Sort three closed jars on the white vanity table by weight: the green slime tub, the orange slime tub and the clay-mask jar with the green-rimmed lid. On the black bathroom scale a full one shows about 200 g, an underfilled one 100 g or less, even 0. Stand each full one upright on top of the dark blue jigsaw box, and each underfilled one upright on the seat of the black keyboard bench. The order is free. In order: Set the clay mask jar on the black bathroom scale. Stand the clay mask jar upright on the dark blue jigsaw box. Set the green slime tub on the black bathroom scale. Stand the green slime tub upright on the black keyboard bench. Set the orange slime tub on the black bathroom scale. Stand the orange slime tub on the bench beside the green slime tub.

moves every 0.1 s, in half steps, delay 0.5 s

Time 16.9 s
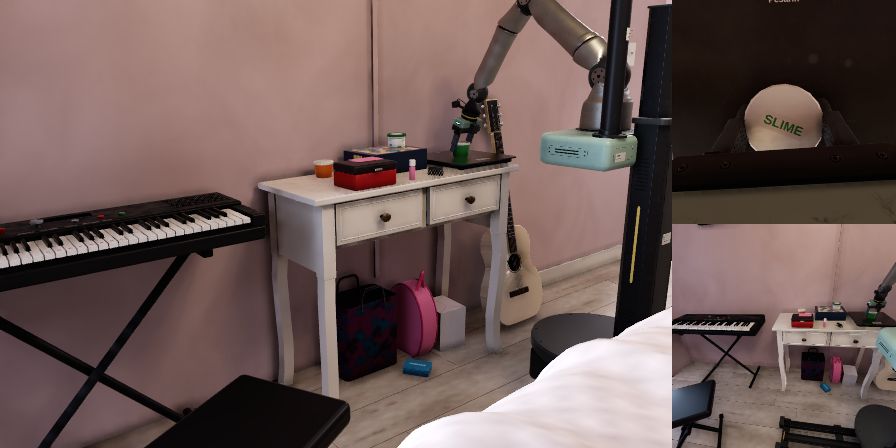C515 R614582820479594527579500562066e660452767

R482428449500492500500e530454457
R485450459500492500500
R491478480
R499494496
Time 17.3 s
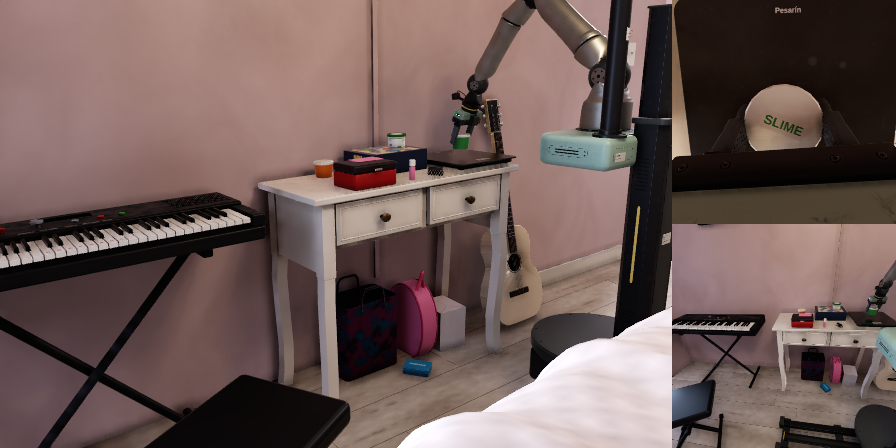C515 R612570817478594527577500563066e665444761

hold
R500500500
B500501502
B500506507
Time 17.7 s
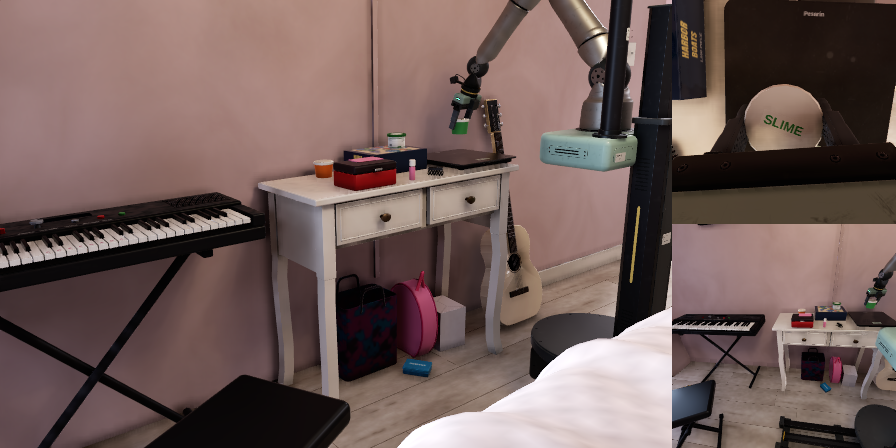C515 R609558808477594526574500567066e670436754

B500512514
B500519523
B501526531
B502533539
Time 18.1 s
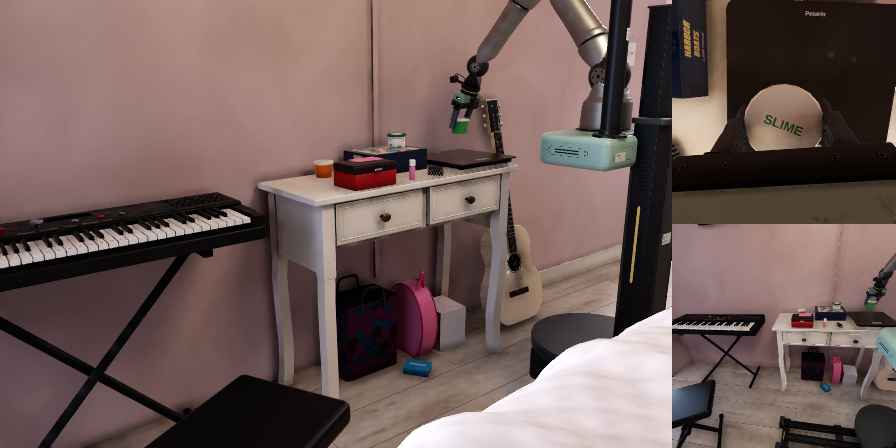C515 R609559808477594525574500567066e670436754

B502539546
B504545552
B508550557
B511555562
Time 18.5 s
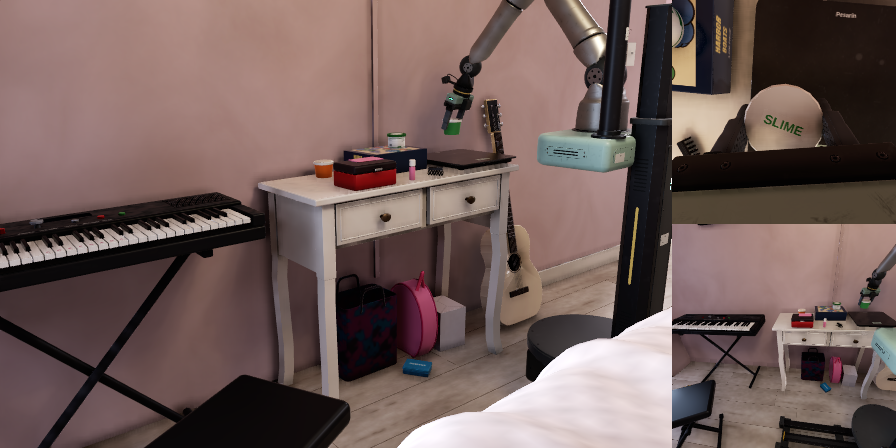C515 R596558797475594524569500572066e659436747

B513559566
B517561570
B522563573
B526563574
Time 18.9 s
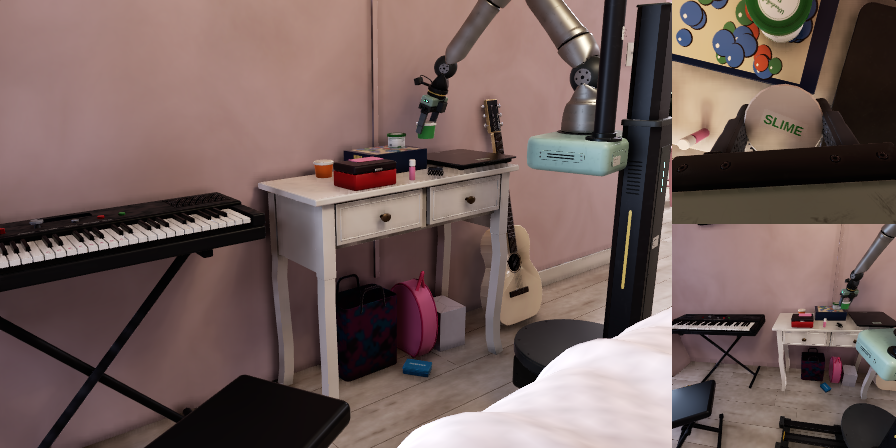C515 R559559763471594519555500584066e635436729

B530562574
B533560574
B536558574
B538553571
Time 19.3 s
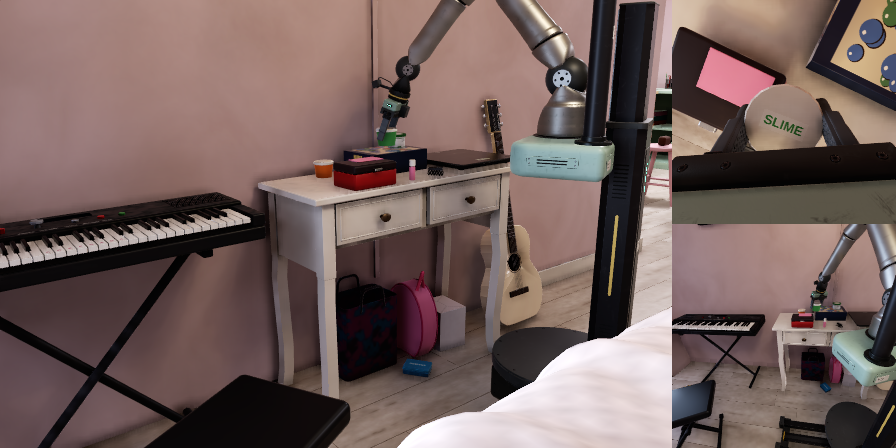C515 R525559723468594513538500593066e603436701

B539548568
B538542564
B537537560
B535531554
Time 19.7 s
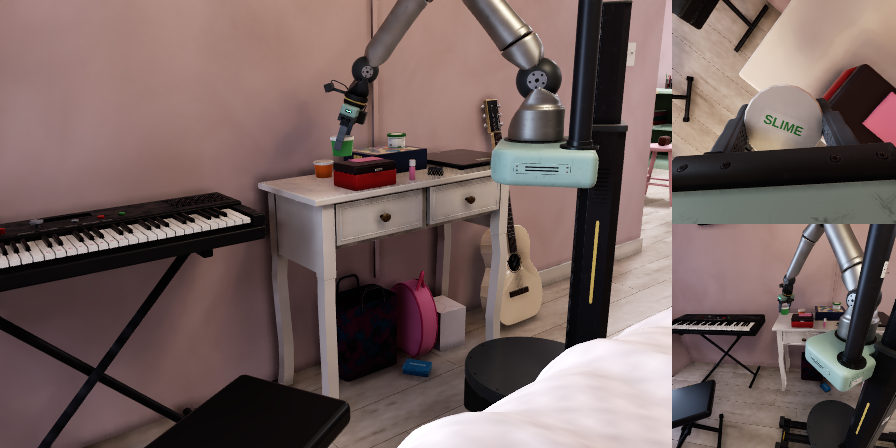C515 R490559673466594505515500599066e571436669

B532526548
B527521541
B523516534
B518512527
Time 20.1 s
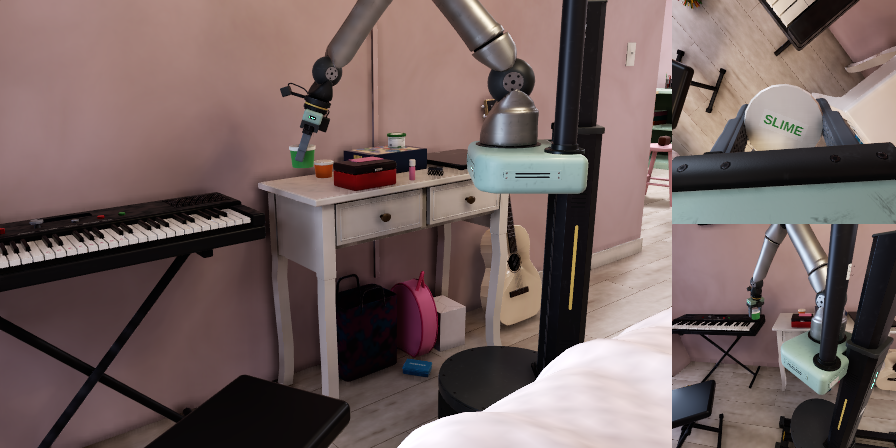C515 R467559628466594499495500600066e547436640

B513508519
B508504510
hold
hold
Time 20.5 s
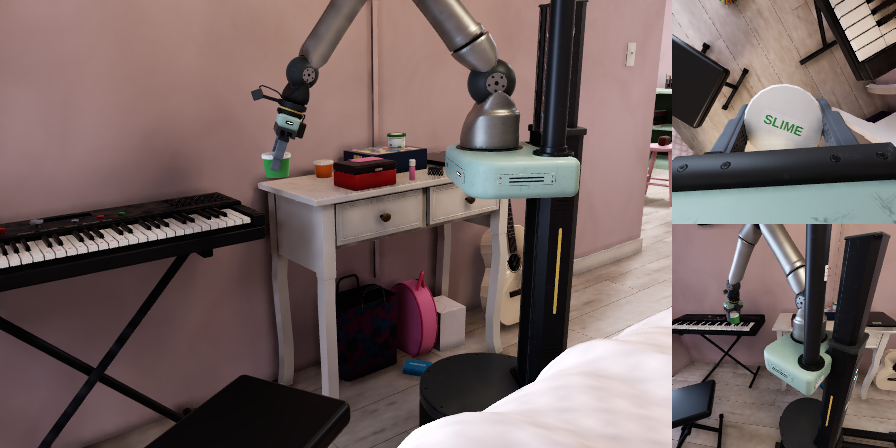C515 R456559600466594494482500598066e534436622

hold
hold
hold
R499518483500496500500
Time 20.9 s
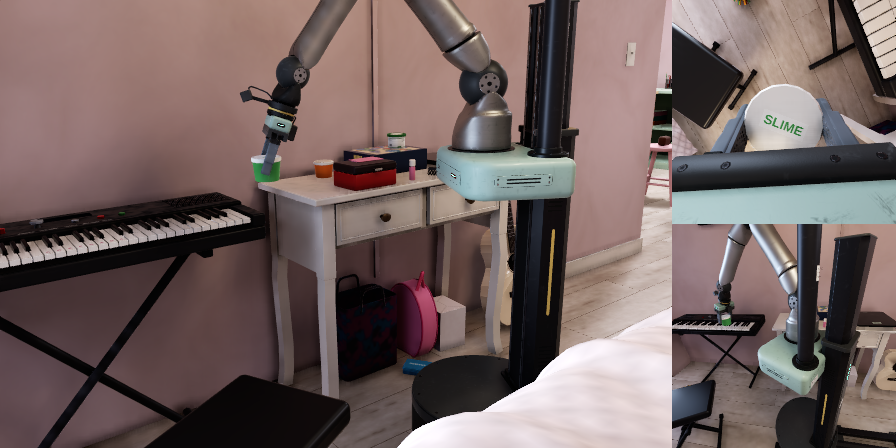C515 R453559592466594493478500598066e530436617

R496540463500492500500
R494562448500490500500
R495574438500490500500
R494580432500488500500
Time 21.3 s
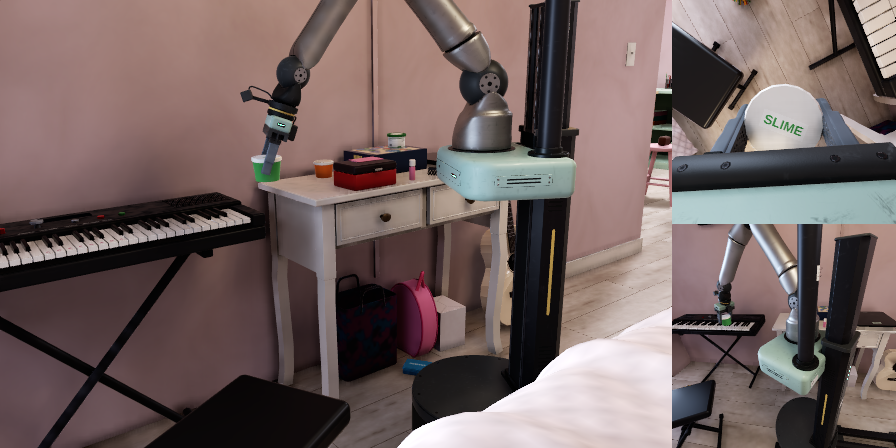C515 R453559592466594493478500598066e530436618

R493580431500488500500
R493578434499488501500
R493578431500488503500
R493578431501488501500
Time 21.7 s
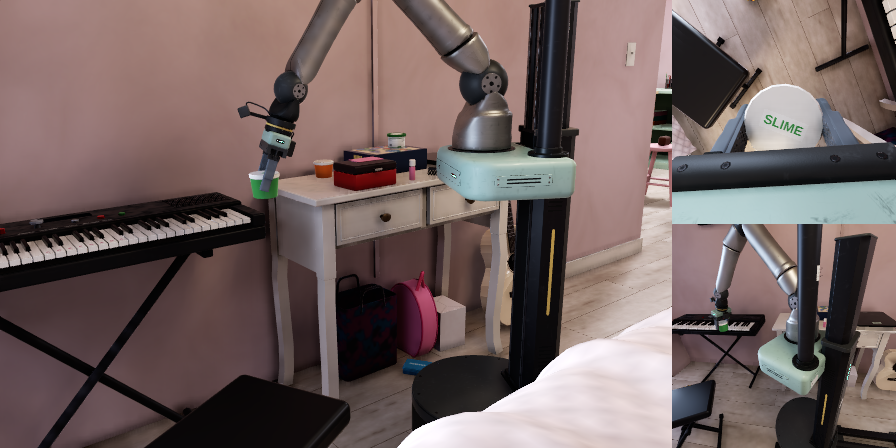C515 R452574579468594490470500595066e522445609

R494580429500488500500
R493578431500488500500
R493576428500488500500
R494576427499490501500
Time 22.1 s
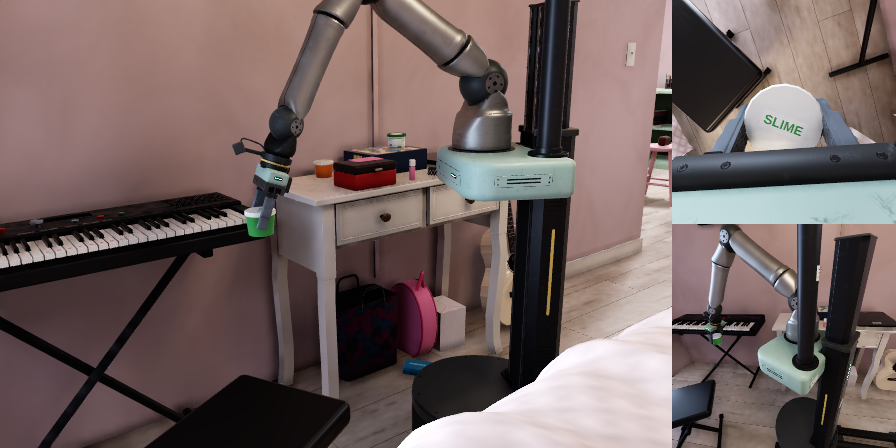C515 R450590566468594487463500593066e513459596

R494578429499490501500
R493578431500490500500
R493578431500490500500
R493580434499490501500
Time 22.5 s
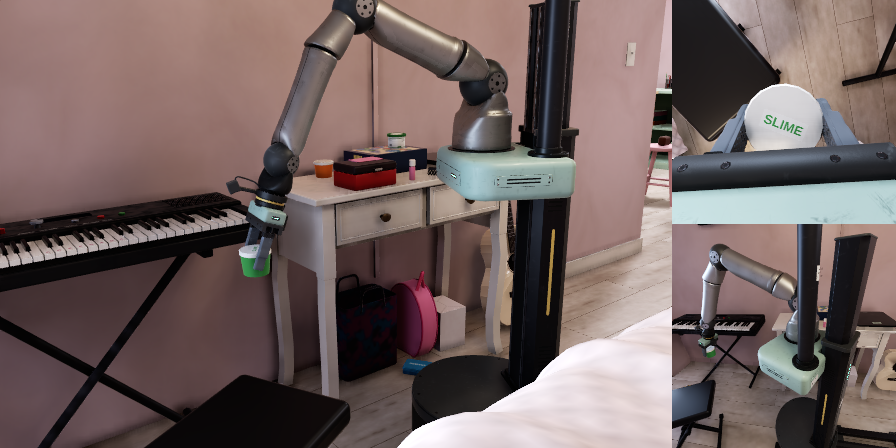C515 R449608550470594485454500589066e507476585

R493582437499492501500
R493584442500492500500
R495586446500492500500
R495578461
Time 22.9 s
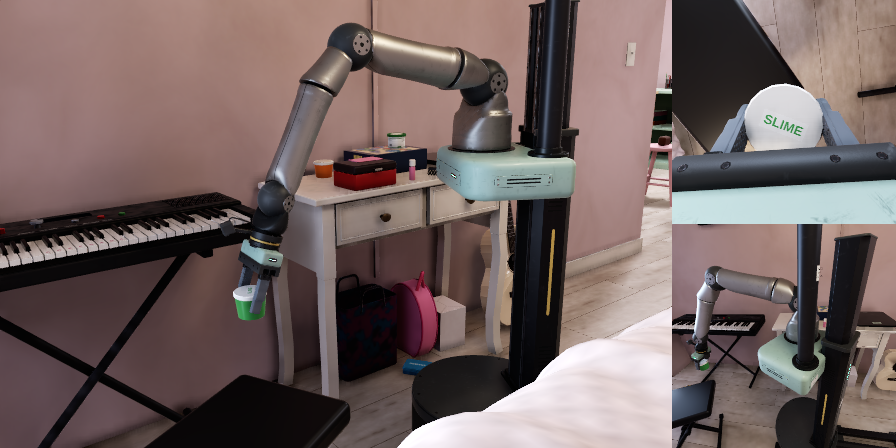C515 R447625534471594483447500585066e505496576

R496568475499498501500
R497552489
R499536499
R500518500
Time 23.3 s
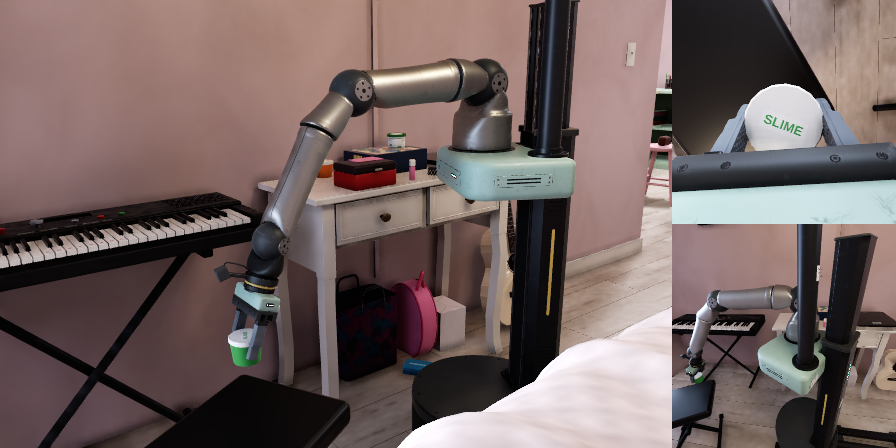C515 R446645521473594481442500581066e506521572

R500508500500500500530
R499502499
hold
hold
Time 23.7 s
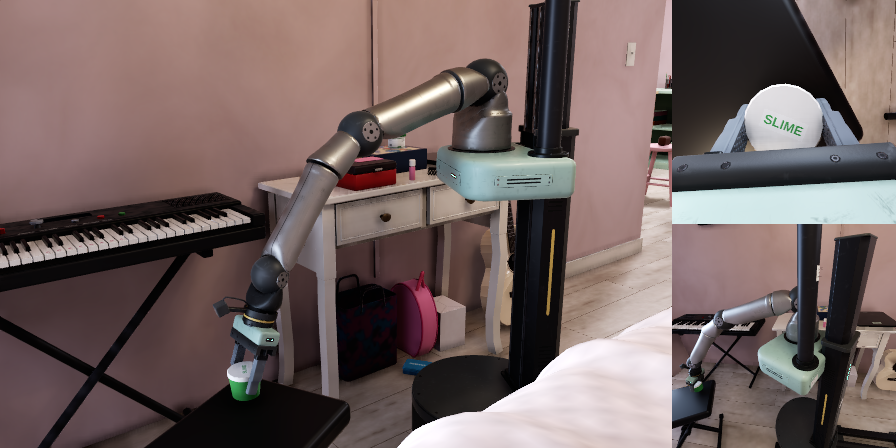C515 R445657518472594480441500581066e510538572

hold
hold
R500470500
R500438503
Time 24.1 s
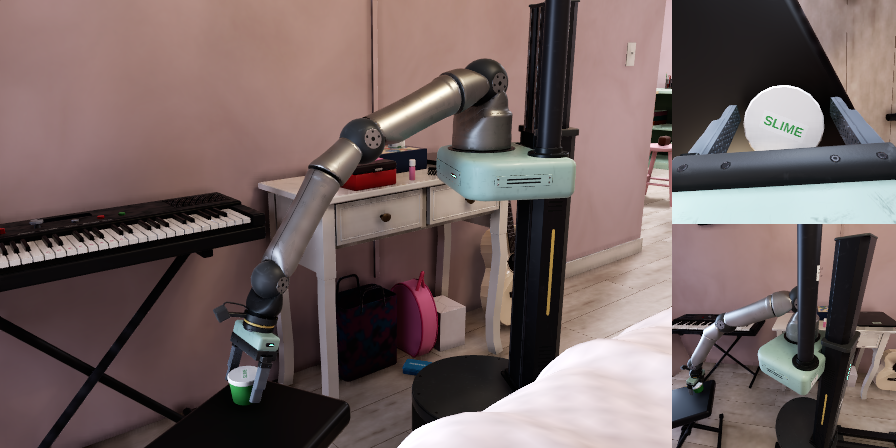C515 R445658518472594480441500581096e511540572

R502414515500502500500
R507410534500504500500
R512410552500506500500
R516416566500508497500
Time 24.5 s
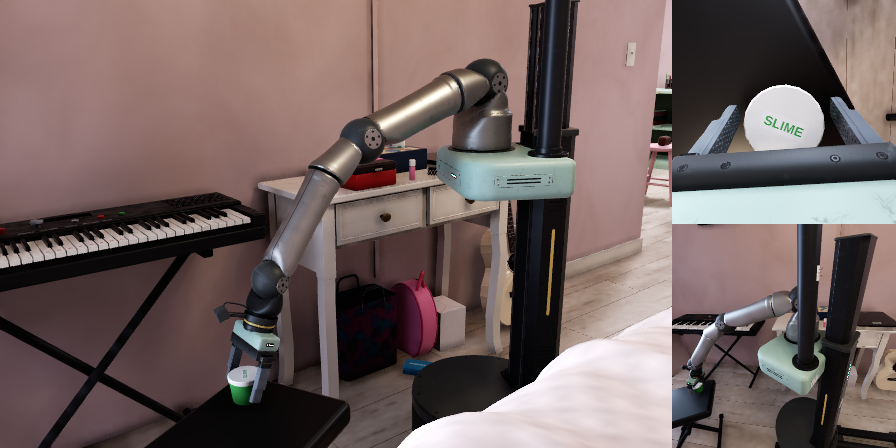C515 R445653518472594480441500581096e510537572

R516422574501510499500
R515430579500510500500
R516434583500510500500
R517438588501512499500
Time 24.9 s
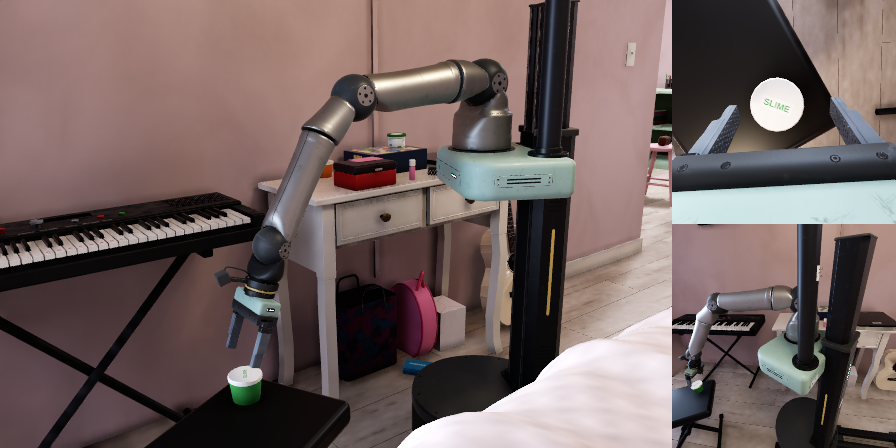C515 R447636524471594480443500582096e506510572

R517442588501514499500
R517446591501514499500
R517448594501514499500
R517452594500516500500
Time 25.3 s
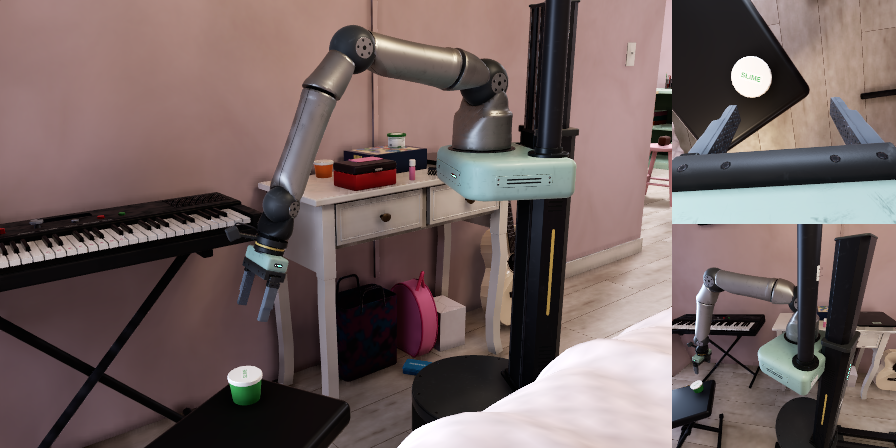C515 R451620542470594482450500586096e507487577

R514456597500518500500
R514456597500518500500
R516458598501518499500
R516460598501518499500
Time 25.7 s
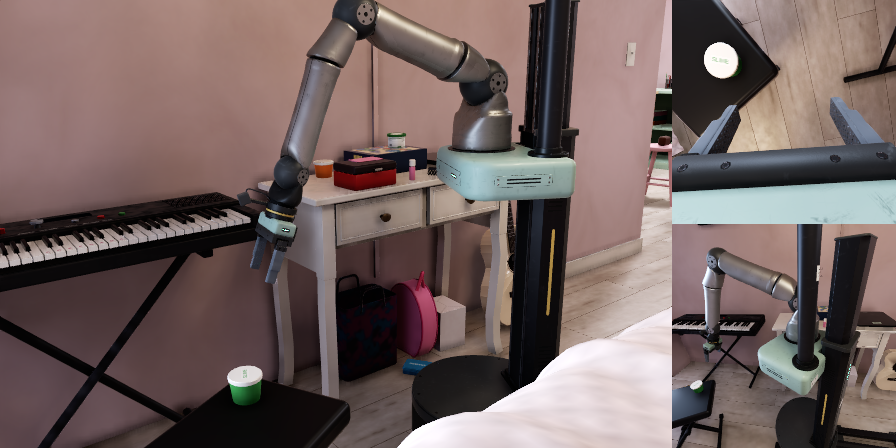C515 R455607562469594486459500591096e509471586

R514464600500520500500
R516466601500522500500
R516468601499522499500
R514468603499522499500
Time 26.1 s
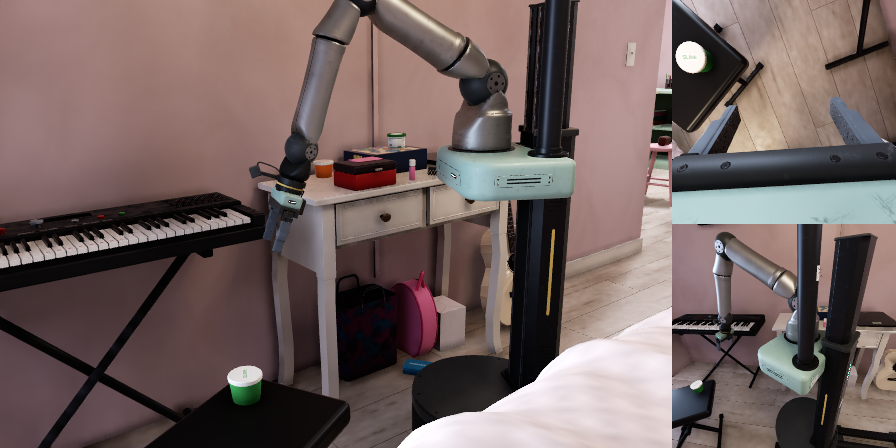C515 R458597584467594491472500596096e512459597

R514470603501522499500
R514472603501524499503
R514474603500526500500
R514476606500526500500
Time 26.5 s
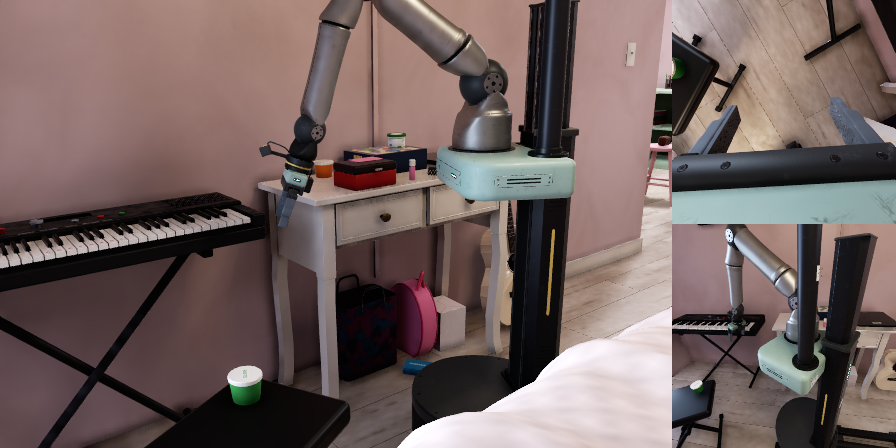C515 R462589607466594496488500599096e516450611

R513476604500524500500
R514478606500524500500
R514480606500524500500
R514482606501524499500
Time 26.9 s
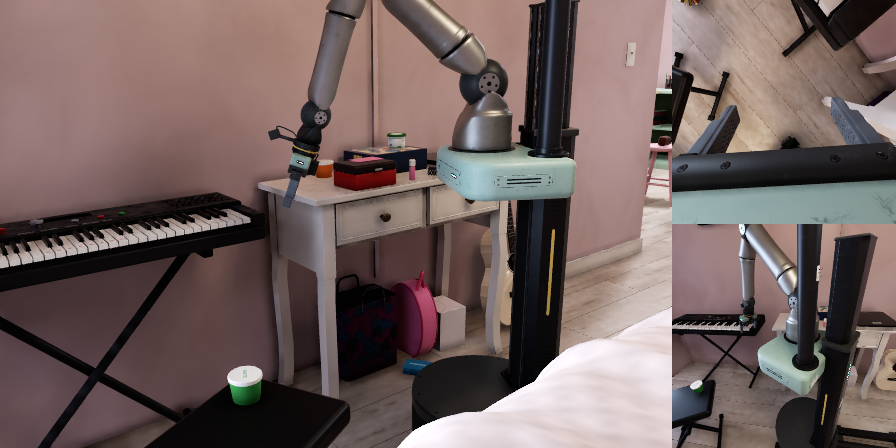C515 R465583630466594502507500600099e520445625

R513482607501524499500
R512482606501524501500
R513484607500524500500
R514484606500522500500e531504564
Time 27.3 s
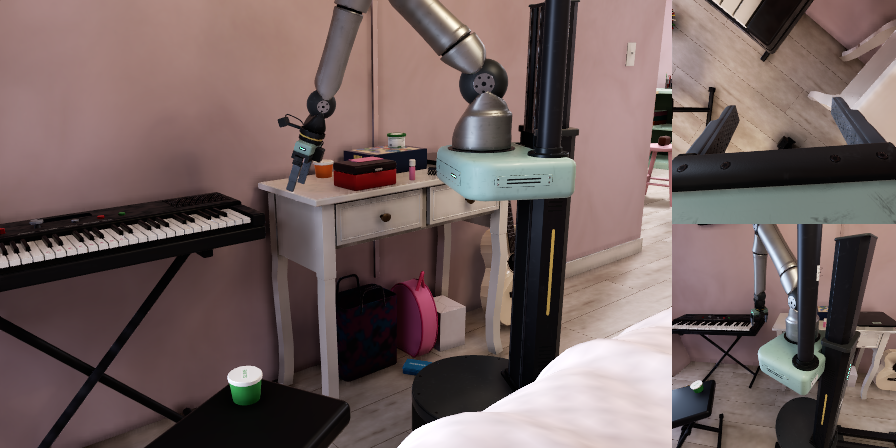C515 R468578653467594508526501597099e526442639

R513486607500522500500e530506562
R513488607500522500500e526510557
R513490607500520500500e525514556
R514490606500520500500e523516551
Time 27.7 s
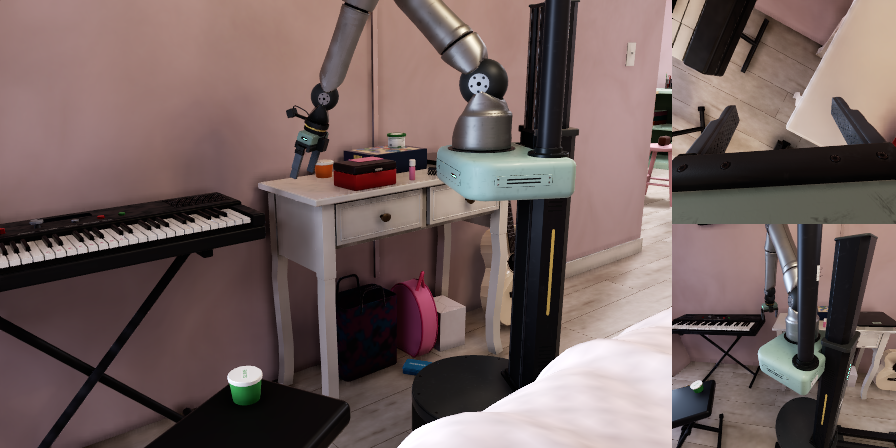C515 R471574677469594515543500590099e532441651

R512490606501520501500e522518550
R512492606501518501500e519522550
R515492608500516500500
R512494606500516500500
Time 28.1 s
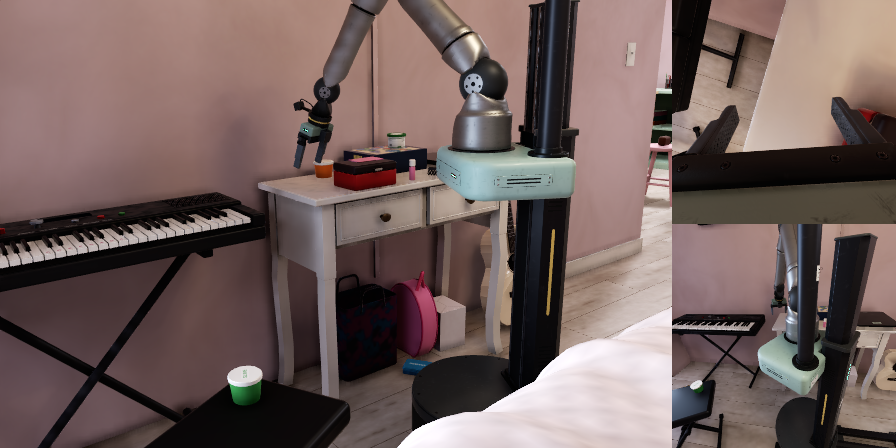C515 R474571701472594519557500582099e538443665

R512494606500516500500
R512496606500514500500
R513498601501514501500
R512500593501512501500
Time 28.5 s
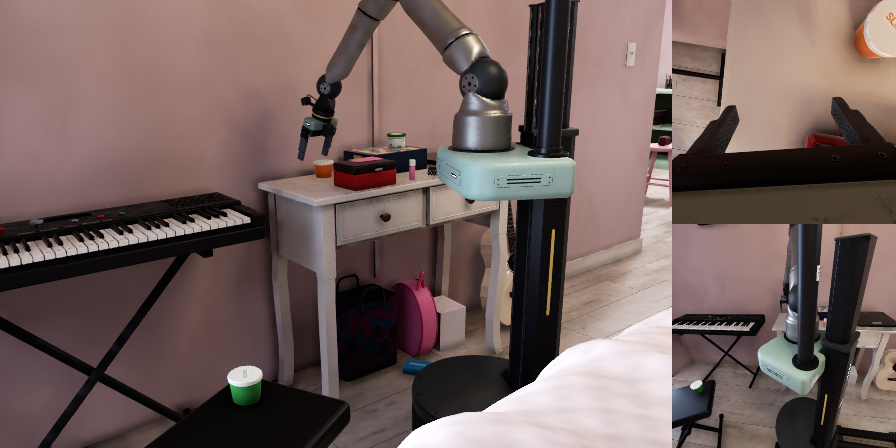C515 R477569725475594523568500573099e543448677

R509502576500510500500
R507504555
R503502530503502500500
R502500510503502500500
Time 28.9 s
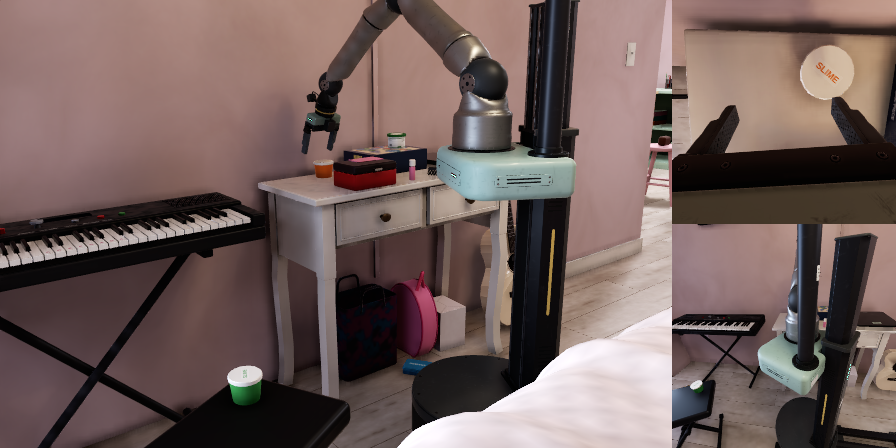C515 R480568749478594526577500564099e546456687

hold
hold
R503526500
R506552500
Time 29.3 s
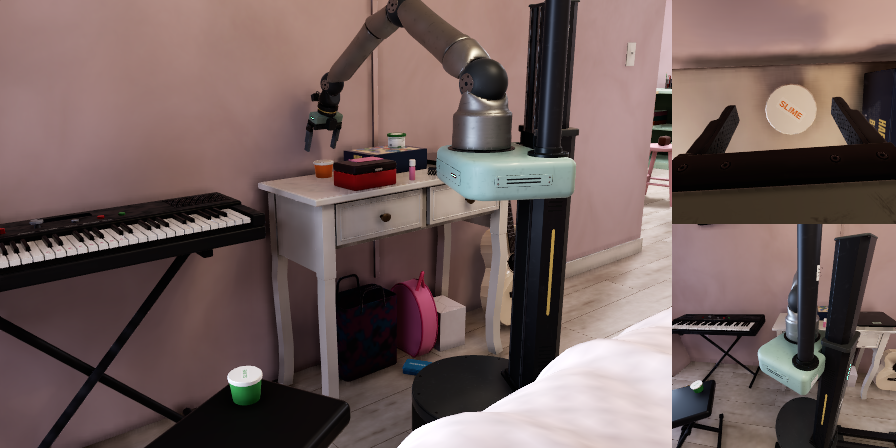C515 R482569761479594527579500561099e547463692

R504566501
R503566500
R500556500
R499538499
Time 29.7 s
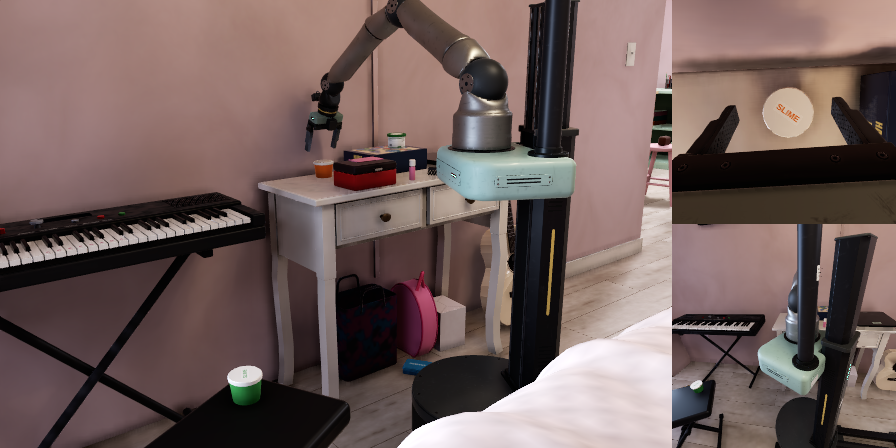C515 R482571761479594528580500560099e546464693

R500518497
hold
hold
R500500500500500500460
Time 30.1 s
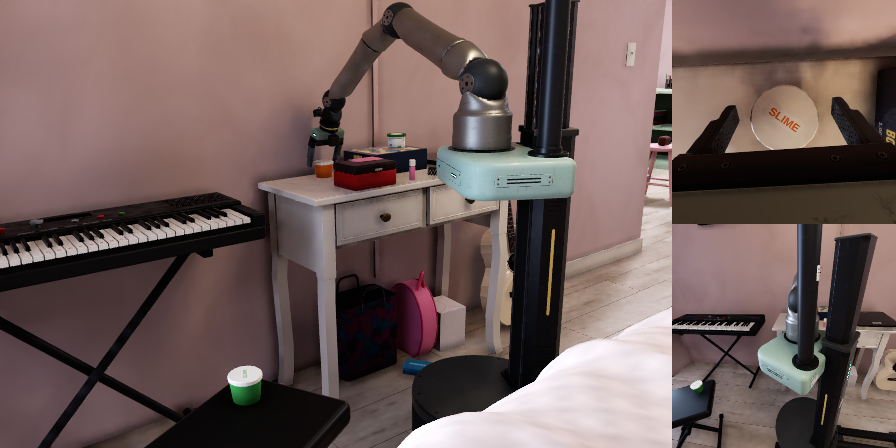C515 R483585762480594527580500560099e543472696

R500502500500500500460
R500500500500500500460
R500500500500500500481
hold
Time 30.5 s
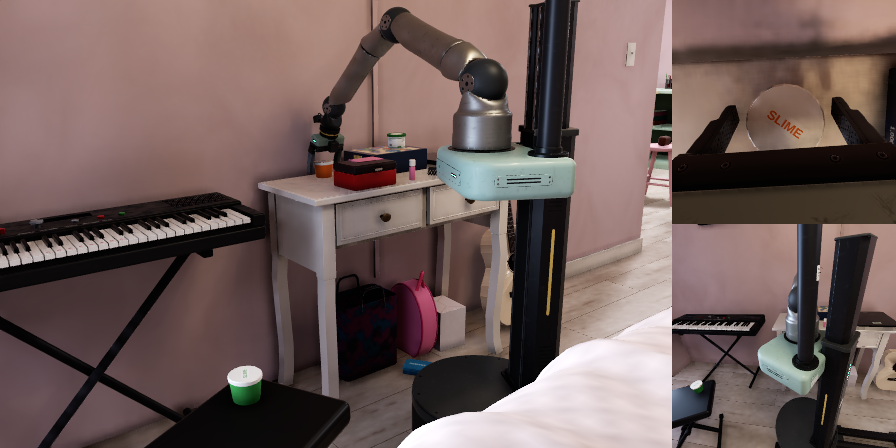C515 R483587761479594528580500560099e542473696

hold
hold
hold
hold
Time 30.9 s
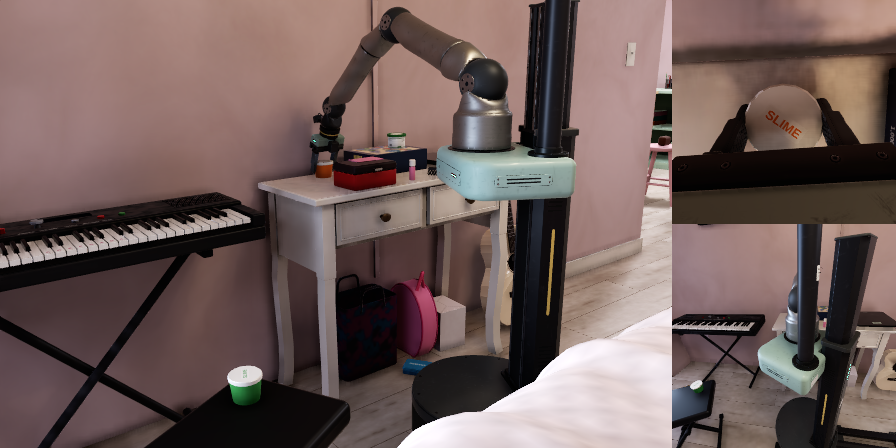C515 R483587761479594528580500560067e542473696

hold
R501500501
hold
hold
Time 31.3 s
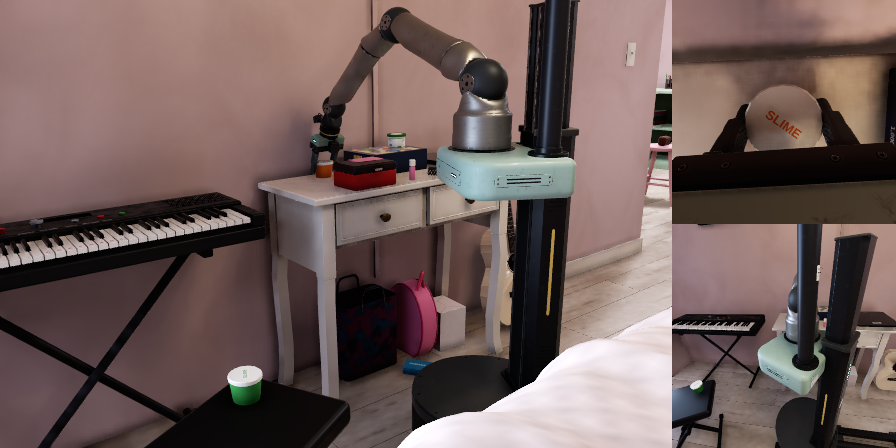C515 R483588761479594528580500560067e542473696

hold
R503474500
R510448501500502500500e524466495
R530428503500504500500e538448491
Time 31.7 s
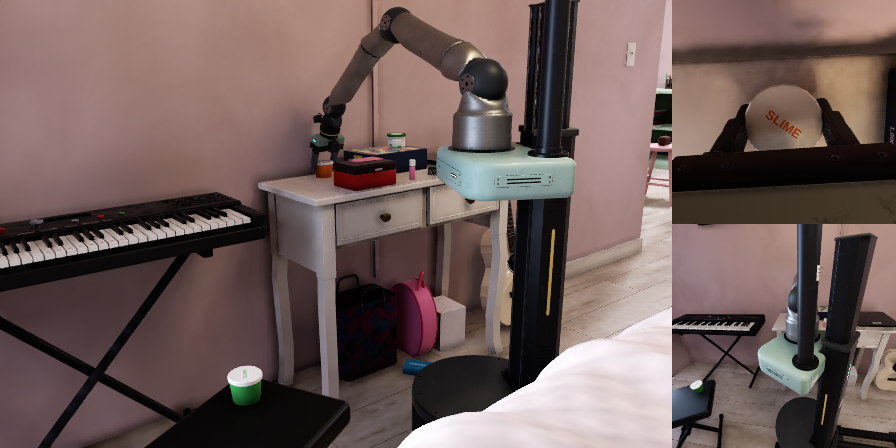C515 R483588762479594528580500560067e542473696

R555424505499508499500e545438484
R574426505499512501500
R585438508500512500500
R594452510500514500500
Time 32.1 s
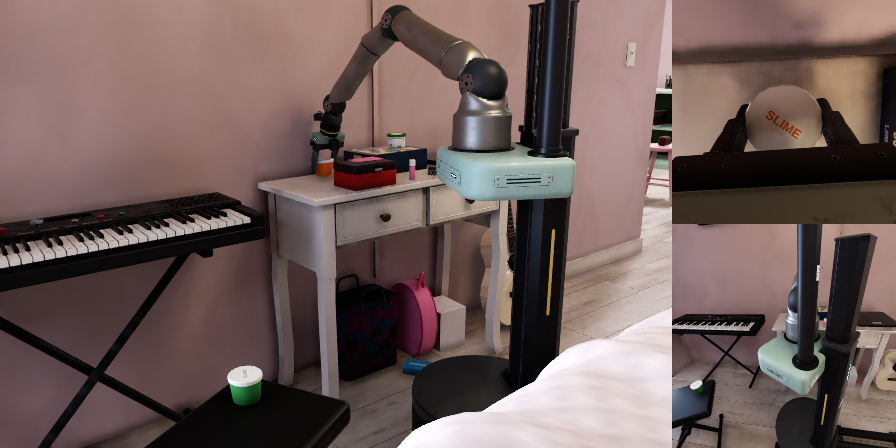C515 R485580762480594528580500559067e545469695

R598462511499516499500
R602470513499518499500
R603478515500518500500
R604484520500518500500
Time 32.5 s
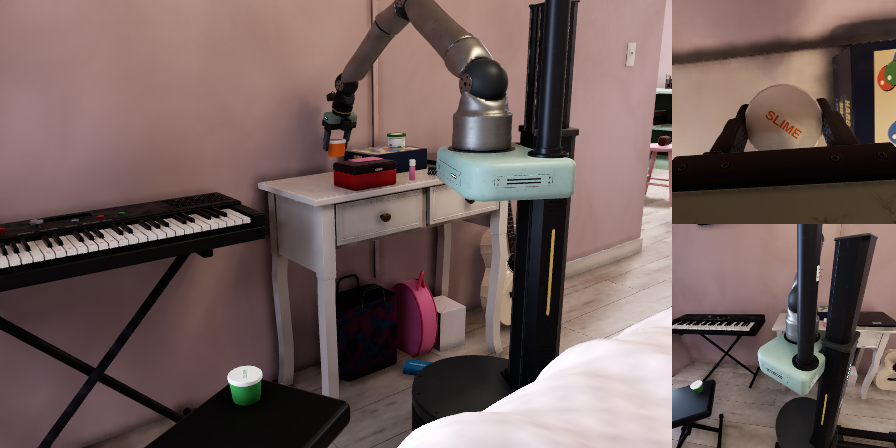C515 R499566763482594529584500554067e556455691

R606488521500520500500
R606494524500520500500
R603498527500520500500
R600504533500520500500
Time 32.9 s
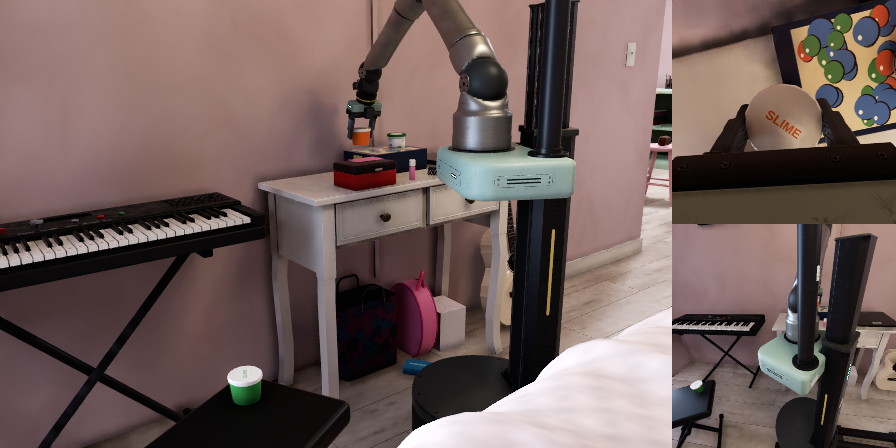C515 R522559766486594531591500542067e567447688

R602506537499520499500e545510516
R599508540500520500500
R597510543500518500500
R595512547501518499500
